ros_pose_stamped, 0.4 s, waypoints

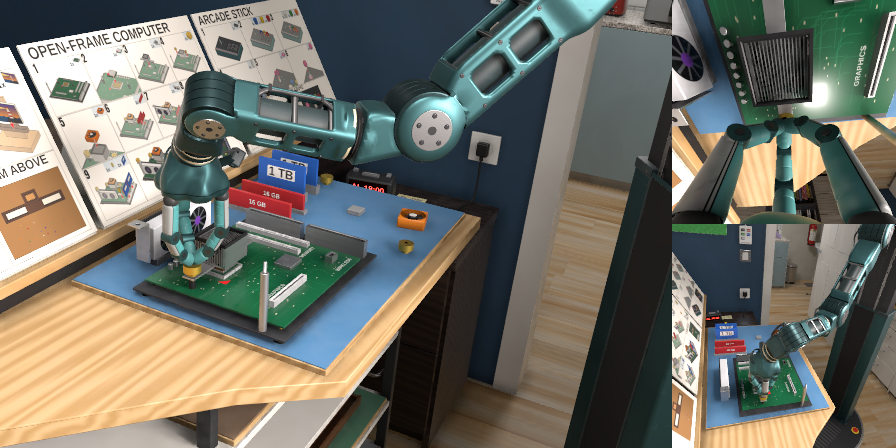R 598 18 85, 1 1 -100, -42 91 0, 0, tips 0 -6 151, 6 3 151, -5 3 151. Base. Camera 478 946 563, -8 -91 -41, -100 5 7
pose: {position: {x: 0.5982, y: 0.0183, z: 0.0848}, orientation: {x: -0.214, y: 0.977, z: 0.002, w: 0.007}}
gripper: {position: 0.0000}
thumb: {thumb_x: 0.0000, thumb_y: -0.0063, thumb_z: 0.1513}
index: {index_x: 0.0059, index_y: 0.0034, index_z: 0.1514}
middle: {middle_x: -0.0055, middle_y: 0.0032, middle_z: 0.1514}
base: {forward: 0.0000, left: 0.0000, turn_left: 0.000}

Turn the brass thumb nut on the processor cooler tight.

pose: {position: {x: 0.5976, y: 0.0193, z: 0.0857}, orientation: {x: 0.029, y: 1.000, z: -0.001, w: -0.002}}
gripper: {position: 0.0137}
thumb: {thumb_x: 0.0000, thumb_y: 0.0098, thumb_z: 0.1421}
index: {index_x: -0.0145, index_y: -0.0083, index_z: 0.1372}
middle: {middle_x: 0.0146, middle_y: -0.0083, middle_z: 0.1373}
